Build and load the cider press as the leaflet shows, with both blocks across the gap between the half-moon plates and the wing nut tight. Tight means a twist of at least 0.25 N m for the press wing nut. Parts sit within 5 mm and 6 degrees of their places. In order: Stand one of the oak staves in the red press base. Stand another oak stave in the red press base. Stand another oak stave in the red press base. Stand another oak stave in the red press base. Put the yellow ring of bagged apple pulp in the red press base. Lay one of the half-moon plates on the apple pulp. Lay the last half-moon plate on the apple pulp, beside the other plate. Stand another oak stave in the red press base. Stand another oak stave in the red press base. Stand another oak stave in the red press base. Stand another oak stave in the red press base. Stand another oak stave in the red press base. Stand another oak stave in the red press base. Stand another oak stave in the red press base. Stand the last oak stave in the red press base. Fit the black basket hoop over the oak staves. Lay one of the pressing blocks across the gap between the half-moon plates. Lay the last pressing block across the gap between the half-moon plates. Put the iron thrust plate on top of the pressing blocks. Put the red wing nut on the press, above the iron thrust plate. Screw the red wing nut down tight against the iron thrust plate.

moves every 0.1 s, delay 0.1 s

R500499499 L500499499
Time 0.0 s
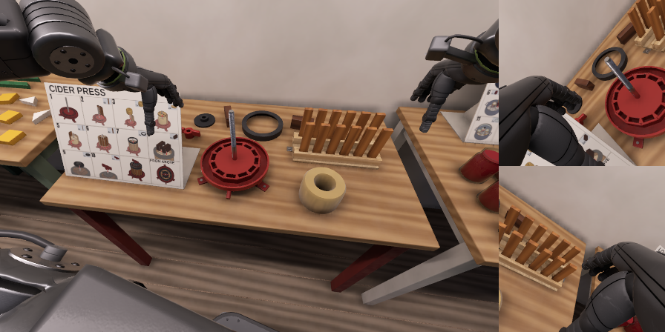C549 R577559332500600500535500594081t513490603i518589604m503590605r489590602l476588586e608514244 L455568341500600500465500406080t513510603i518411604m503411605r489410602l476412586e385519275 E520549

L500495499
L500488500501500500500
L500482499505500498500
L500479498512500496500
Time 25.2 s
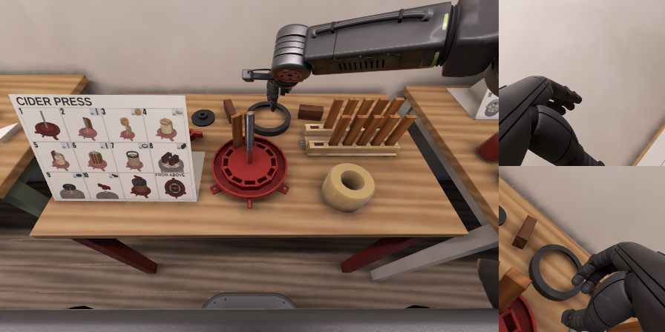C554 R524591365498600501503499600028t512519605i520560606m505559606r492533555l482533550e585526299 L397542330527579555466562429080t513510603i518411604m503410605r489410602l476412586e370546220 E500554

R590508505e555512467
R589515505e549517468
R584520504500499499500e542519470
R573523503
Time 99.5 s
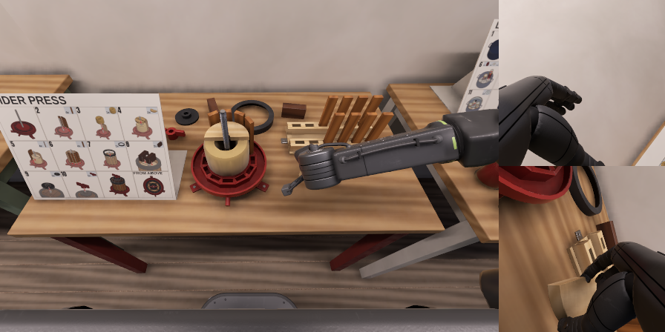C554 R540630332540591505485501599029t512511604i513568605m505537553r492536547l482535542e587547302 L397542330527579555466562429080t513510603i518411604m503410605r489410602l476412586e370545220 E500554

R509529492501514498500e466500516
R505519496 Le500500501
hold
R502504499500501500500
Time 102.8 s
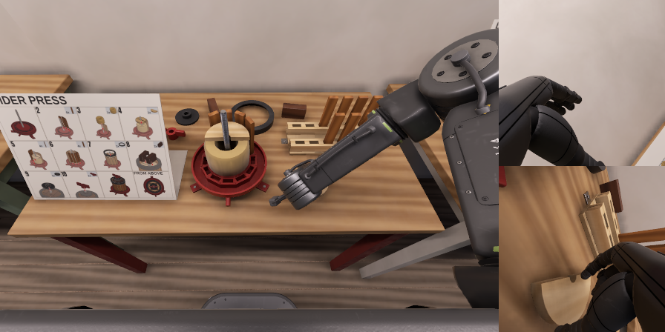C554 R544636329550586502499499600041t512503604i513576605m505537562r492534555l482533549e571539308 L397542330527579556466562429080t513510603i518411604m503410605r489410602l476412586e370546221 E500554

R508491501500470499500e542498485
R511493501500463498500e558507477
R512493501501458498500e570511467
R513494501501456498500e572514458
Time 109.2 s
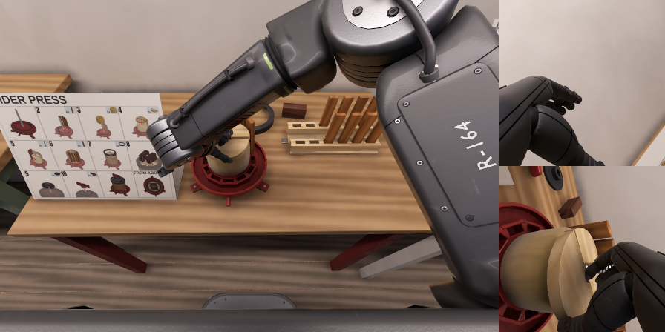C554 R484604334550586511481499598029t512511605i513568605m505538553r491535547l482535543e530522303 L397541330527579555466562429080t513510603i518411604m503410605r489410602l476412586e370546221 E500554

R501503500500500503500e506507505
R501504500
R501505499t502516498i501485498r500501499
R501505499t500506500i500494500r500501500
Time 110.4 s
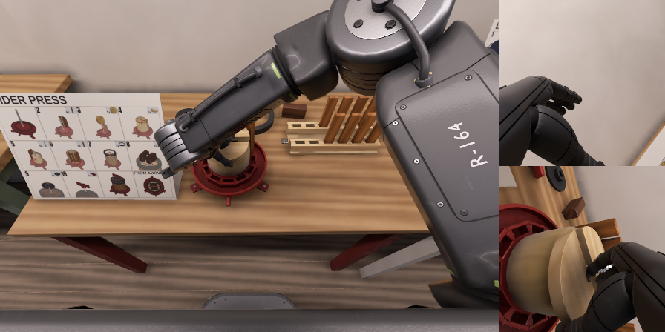C554 R484607334547587511481499598038t512506605i513574605m505538553r491535547l482535543e531525305 L397542330527579555466562429080t513510603i518411604m503410605r489410602l476412586e370546221 E500554

hold
Re493491494
Re484481487
Ri500499500e477473480
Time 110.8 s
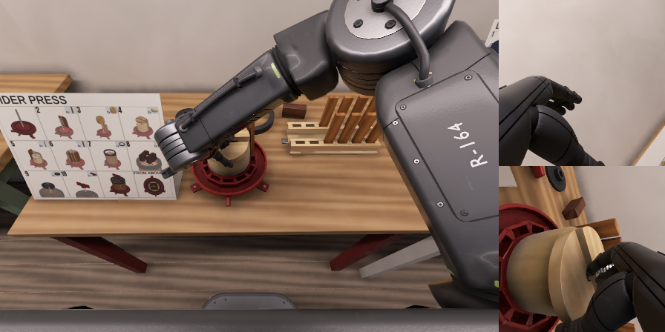C554 R484607334547587510481499598038t512505605i513575605m505538553r491535547l482535543e529522303 L397542330527579555466562429080t513510603i518411604m503410605r489410602l476412586e370546221 E500554

Re476476480
hold
hold
hold
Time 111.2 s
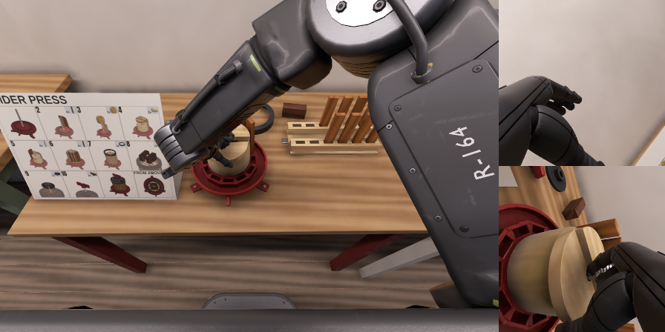C554 R485607334548587511481499598038t512505605i513574605m505538553r491535547l482535543e524516298 L397542330527579555466562429080t513510603i518411604m503410605r489410602l476412586e370546221 E500554

hold
Ri500499500m500500501r500500501l500500501
Rm500499505r500499503l500500502
Rm500500505l500498504
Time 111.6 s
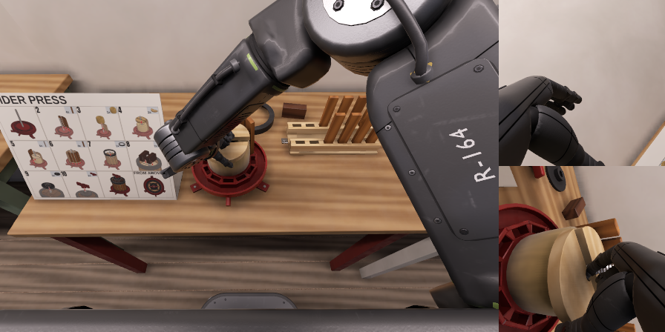C554 R484607334547587511481499598037t512505605i513573605m505537556r491534549l482535544e524516298 L397542330527579555466562429080t513510603i518411604m503410605r489410602l476412586e370546221 E500554

R501498498504499500500m500500505r500499505l500499502
R500496497509499499500m500500504r500500504l501498503e497504501
R499494495515499499500m500499504r500500503e495507501
R498494494518498499500r500500502l501499502e494510502
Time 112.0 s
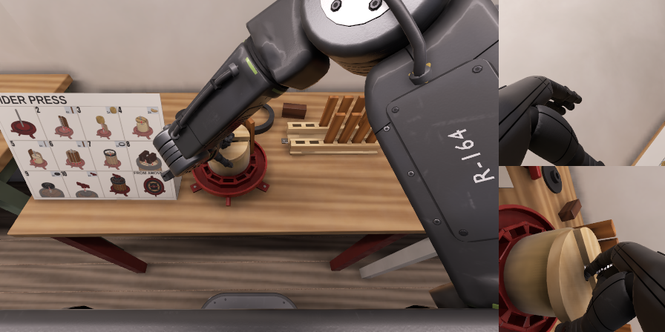C554 R484606334548586518480491598037t512505605i513573605m505537561r492534553l482533548e523517298 L397542330527579555466562429080t513510603i518411604m503410605r489410602l476412586e370546221 E500554

R497494494517495504500e501508504
R496495493512490511500r500500501l500500501e514506509
R495496494506486516500l500500501e529507515
R494497495502484517500r500500501l500500501e538511518
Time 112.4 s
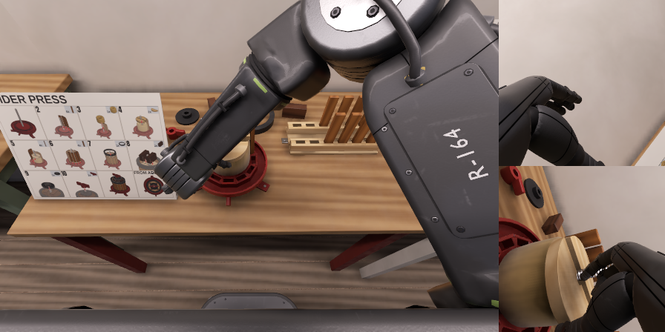C554 R483604333538586535473474593037t512505605i513573605m505536562r492533555l482532549e527519301 L398542330527579555466562429080t513510603i518411604m503410605r489410602l476412586e370546221 E500554

R494498496499486515500e541516519
R495498498498488512500e539519517
R497498501498492508500e530517513
R500499505
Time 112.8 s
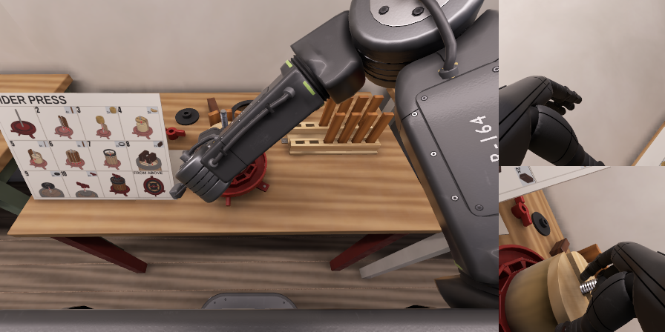C554 R479604333519591538463471588037t512505605i513573605m505536562r492533556l482532550e539524306 L397542330527579555466562429080t513510603i518411604m503410605r489410602l476412586e370546221 E500554

R502500508
R502500509500500501500
R502499509
R502499508
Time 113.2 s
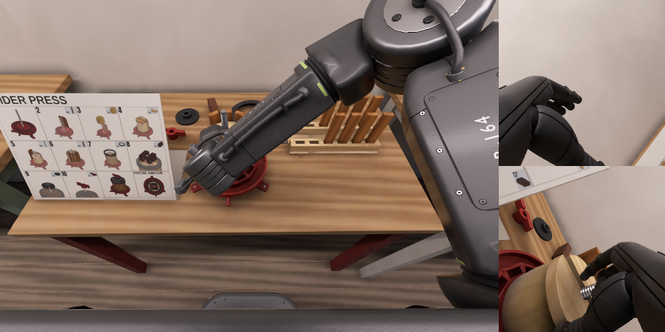C554 R480604335518591538463471588037t512505605i513573605m505536562r492533556l482532550e542526307 L397542330527579555466562429080t513510603i518411604m503410605r489410602l476412586e370546221 E500554

R502499506
hold
Rt500501500
hold
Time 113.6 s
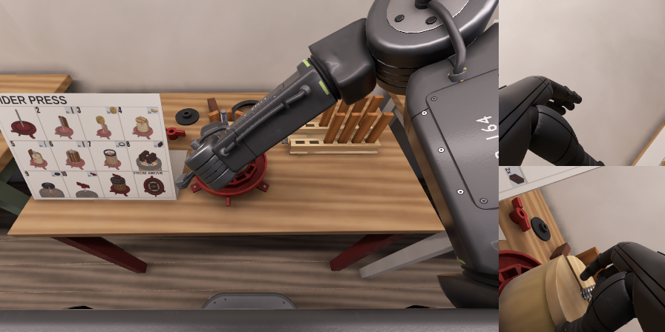C554 R480604337518591538463471588037t512505605i513573605m505536562r492533556l482532550e542526307 L397542330527579555466562429080t513510603i518411604m503410605r489410602l476412586e370546221 E500554

hold
R501492493
R503484488
R509477484499501501500e505476491
R519475483498502501500e507462484
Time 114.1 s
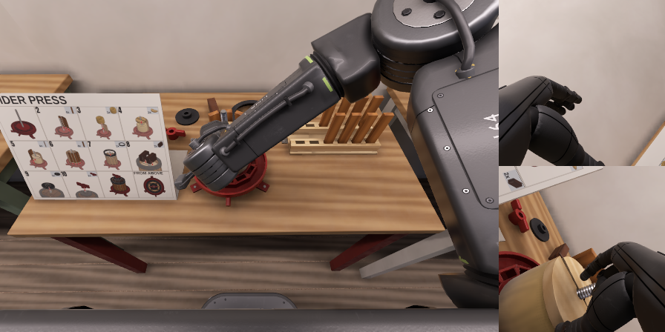C554 R481600334518591537464471588037t512505605i513573605m505536562r492533556l482532550e544523306 L397542330527579555466562429080t513510603i518411604m503410605r489410602l476412586e370546221 E500554

R538478487496504502500e522457481
R557481493494506503500e545464482
R573486502491508504500e569476483
R583490511490509505500e587492483
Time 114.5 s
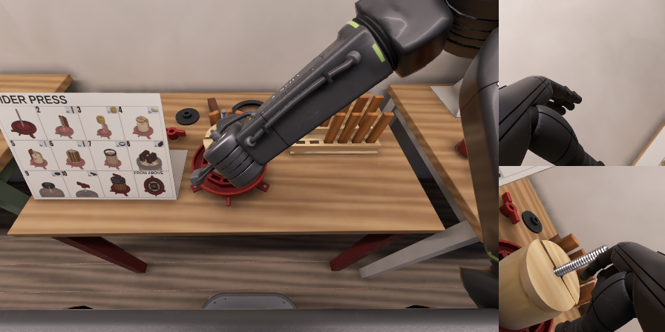C554 R496593332516593532469474592037t513506605i513573605m505536562r492533556l482532550e556511301 L397542330527579556466562429080t513510603i518411604m503410605r489410602l476412586e370546221 E500554

R586494519489509506500
R586497525489510506500e598521475
R583499531490510507500e595540472
R581501537490510507500e585552470
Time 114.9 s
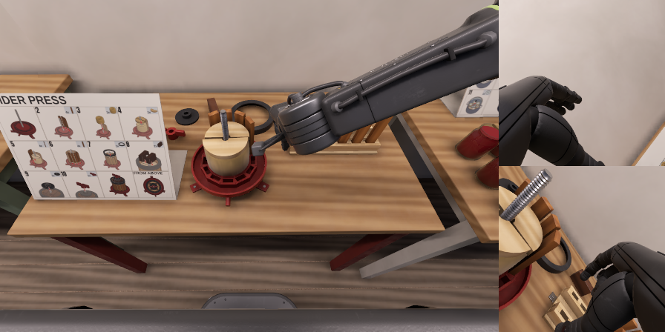C554 R523592339512598518481484597037t512506605i513573605m505536562r492533556l482532550e587516293 L397542330527579556466562429080t513510603i518411604m503410605r489410602l476412586e370546221 E500554

R580503543491510507500e567546469
R578505548491510507500e547539474
R573505552492509507500e529529483
R566505553493509507500
